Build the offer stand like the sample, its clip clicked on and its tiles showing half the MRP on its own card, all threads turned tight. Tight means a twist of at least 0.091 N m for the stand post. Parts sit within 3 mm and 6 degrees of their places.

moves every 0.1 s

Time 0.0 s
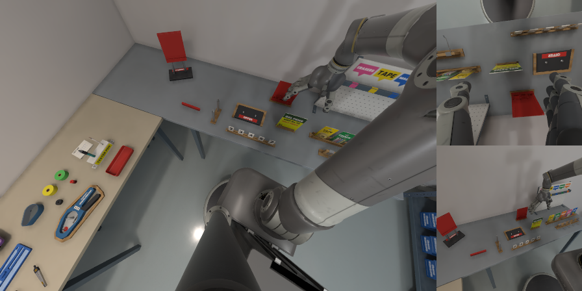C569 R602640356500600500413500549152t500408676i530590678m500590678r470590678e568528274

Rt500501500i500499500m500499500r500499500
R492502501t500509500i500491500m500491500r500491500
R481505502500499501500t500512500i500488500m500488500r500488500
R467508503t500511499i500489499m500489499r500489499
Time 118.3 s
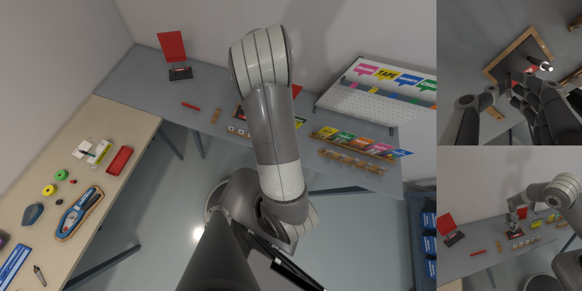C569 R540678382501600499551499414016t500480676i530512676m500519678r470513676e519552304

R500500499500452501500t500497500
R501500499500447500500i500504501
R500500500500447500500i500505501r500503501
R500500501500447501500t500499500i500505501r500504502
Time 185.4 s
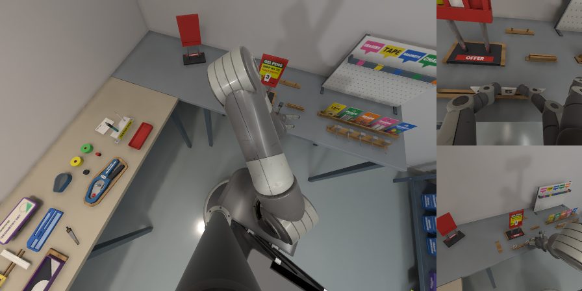C569 R583692370531562572593497463035t500470676i530623658m500528678r470622659e509566311

hold
hold
R500500500t500506500m500495500r500502498
R500501500
Rt500506500m500495500
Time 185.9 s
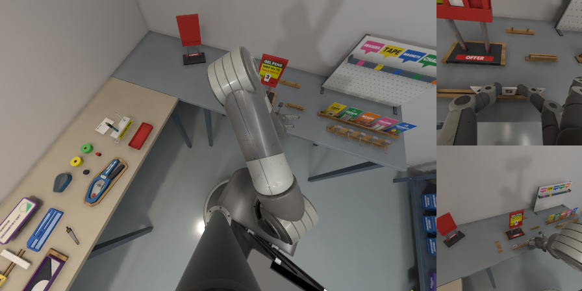C569 R583692370531562572593497463029t500473676i530623658m500526679r470621660e509566311

Rt500502499i500501499m500497499
Rt500504498i500498501m500493497r500500499
Ri500495504r500497502
Rt500505499i500495504m500492498r500496503
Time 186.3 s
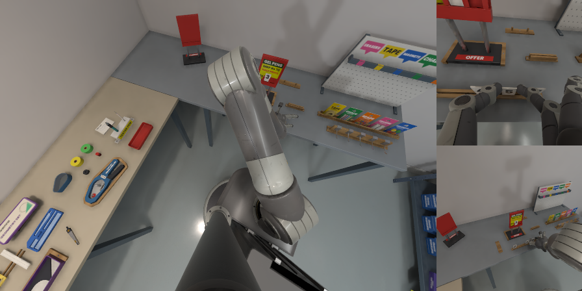C569 R583692370531562572593497463028t500474676i530616664m500525678r470615665e509566311

R500499500i500497502m500493499r500498501
R500492500e500492494
R500483500i500501499r500502498e500484488
R499476504500500499500e497480483
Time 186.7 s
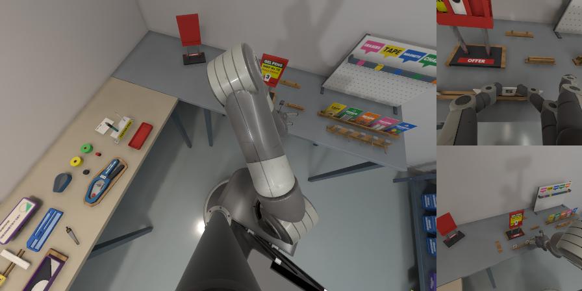C569 R583687371531562572593497463028t500474676i530610669m500525678r470609669e509563308

R497472509501501497500e492481480
R494469517502501495500e484486478
R491467524503501493500e476493476
R489466528503501491500e471500477
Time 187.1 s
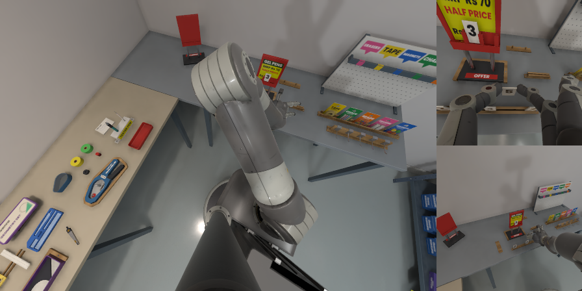C569 R581675378536558573592492462028t500474676i530610669m500525678r470609670e503556299

R488465530504501490500e467507479
R487465532504501490500e465514481
R487466533504502490500e465520483
R488467533505502490500
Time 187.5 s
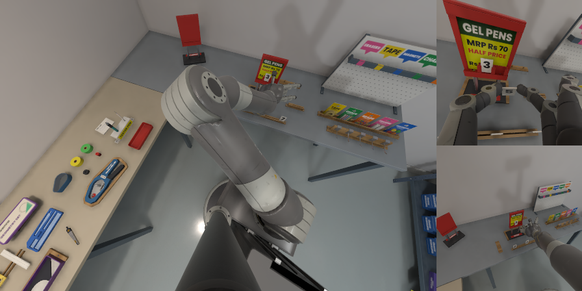C569 R575657393546547576589479459028t500474676i530610669m500525678r470608670e489560290

R490470532504501491500
R497479528503501493500
R503489525502501496500
R505497519
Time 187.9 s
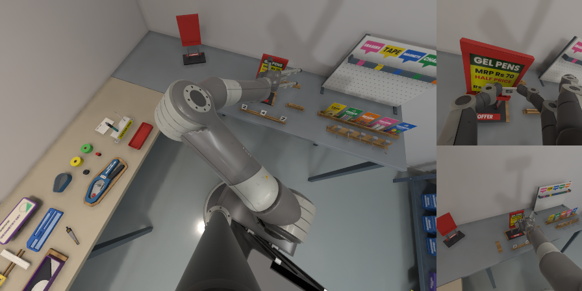C569 R574649406551540576586473457028t500474676i530610669m500525678r470608670e483568290

R506500513
R503499507
hold
hold
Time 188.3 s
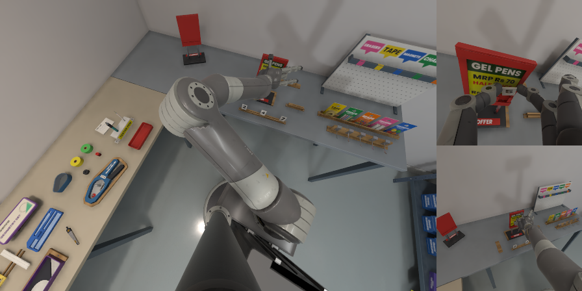C569 R575649408551540576586473457028t500474676i530610669m500525678r470608670e484569292

hold
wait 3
R500502501
R500505501501500499500
R500507501
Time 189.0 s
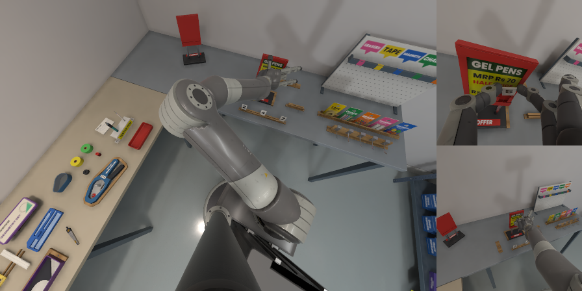C569 R575650408551539577586473457028t500474676i530610669m500525678r470608670e483571293

R500507500
R501504501
hold
R500500502
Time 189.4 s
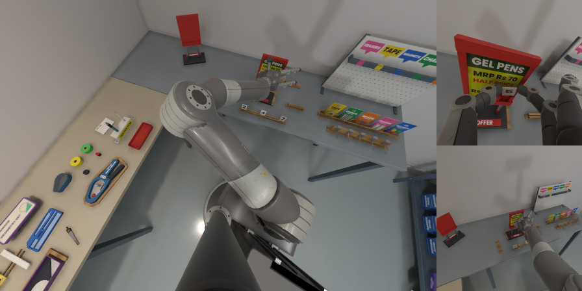C569 R575652409551539577586473457028t500474676i530610669m500525678r470608670e483573294

R499500502
R498500502
R498500501501500501500
R502501499502498507500e517481504
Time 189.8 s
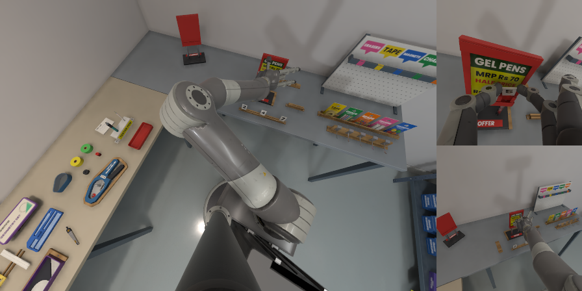C569 R574652410550539578587475457028t500474676i530610669m500525678r470608670e483573294

R507502498504497513500
R509502498505496516500
R508501498504496515500
R504500499502497510500
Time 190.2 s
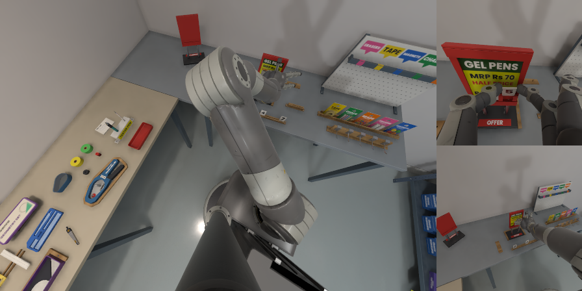C569 R577653409537543582592497460028t500474676i530610669m500525679r470608670e500558298

R502501499499498504500
hold
hold
hold
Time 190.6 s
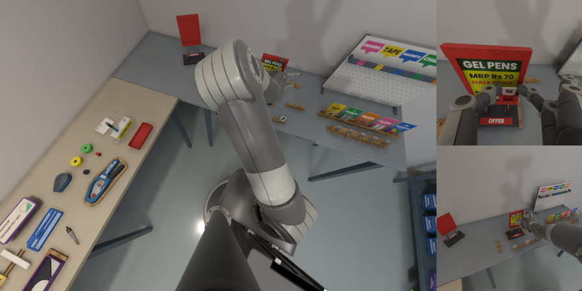C569 R577653409535545582592498462028t500474676i530610669m500525678r470608670e505554298

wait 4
Rt500502499i500502499m500496499r500503498
Rt500501500i500501500m500499500r500501500
Rt500498500m500502500
Rt500497500m500503500
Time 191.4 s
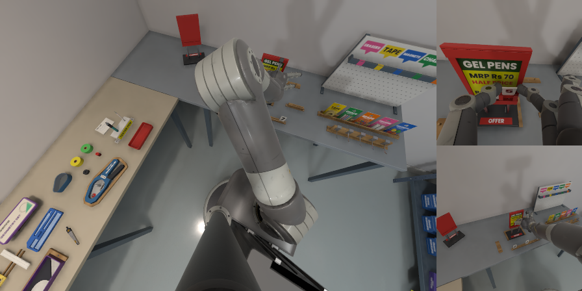C569 R577653409535545582592498462029t500473676i530611668m500526679r470609670e505554298

Rt500496500m500504500r500499501
Rt500492500i500505497m500508500r500504497
Rt500491500i500508494m500509500r500510493
Ri500508494m500506499r500511492
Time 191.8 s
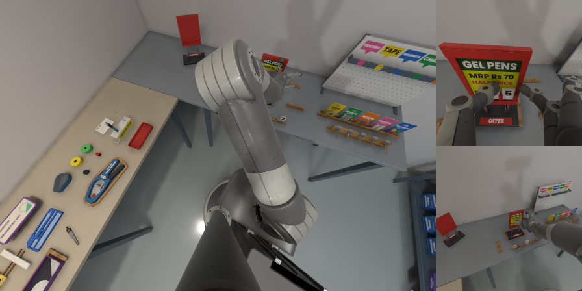C569 R577653409535545582592498462044t500466677i530613667m500533679r470612667e505554298

Ri500509492r500511491
Ri500507493r500507494
R498500495i500505496r500505496
R495500487r500505496
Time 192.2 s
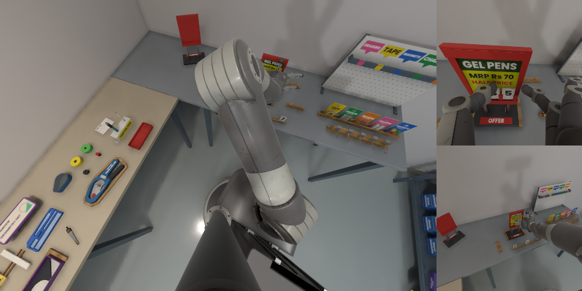C569 R577653409535545582592498462050t500462676i530618663m500536678r470621660e504554298

R492498478
R490495472i500505496r500501499e489490480
R488492468r500501499e488487474
R487491466r500502498e490485471
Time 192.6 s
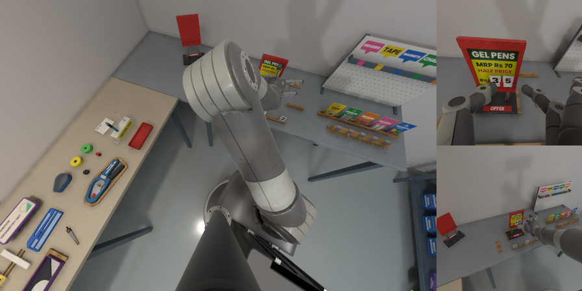C569 R572651396535545582592498462051t500462676i530624658m500536678r470623659e501549289

R489491470e492487473
R492493477
R495497486
R498499495
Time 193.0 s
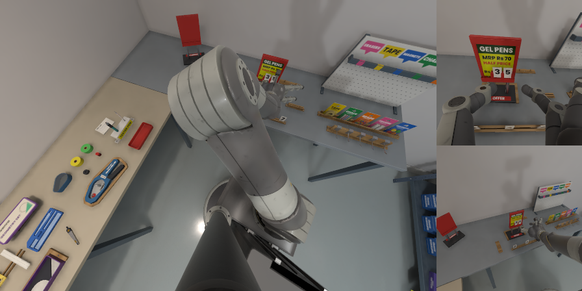C569 R569648386535545582592498462051t500462676i530625657m500536678r470623659e499545280

hold
hold
hold
hold
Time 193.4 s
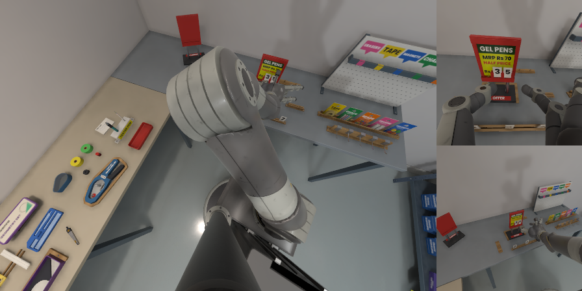C569 R569648386535545582592498462051t500462676i530625657m500536678r470623659e498545279

hold
hold
hold
hold
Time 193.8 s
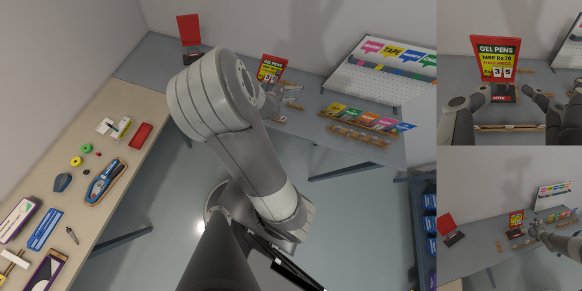C569 R569648386535545582592498462051t500462676i530625657m500536678r470623659e498545279

hold
hold
hold
hold
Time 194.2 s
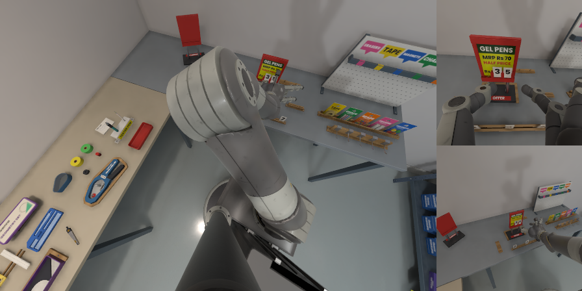C569 R569648386535545582592498462051t500462676i530625657m500536678r470623659e498545279

hold
hold
hold
hold
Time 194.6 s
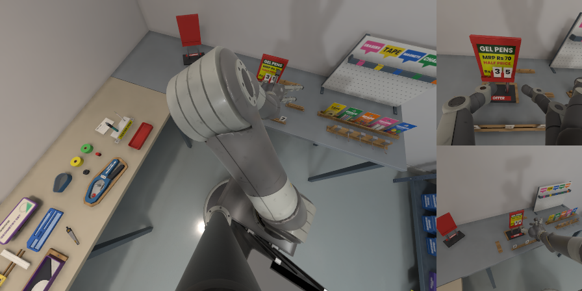C569 R569648386535545582592498462051t500462676i530625657m500536678r470623659e498545279

done
